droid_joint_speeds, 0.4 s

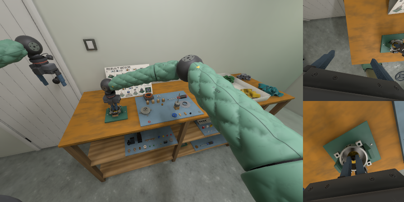R joints 97 -8 -110 78 -79 71 -101, 702 340 918, 0 0 -100, 6 -100 0, 13. L joints 130 82 -121 102 97 -97 19, 656 652 1148, 0 0 -100, 0 -100 0, 110. Torso joints 691. Camera 148 16 1461, 78 5 -63, 7 -100 1

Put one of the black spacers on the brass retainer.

[0.00, 0.01, 0.01, 0.01, 0.00, -0.01, 0.00, 0.74, 0.00, 0.00, 0.00, 0.00, 0.00, 0.00, 0.00, 0.00, 0.000]
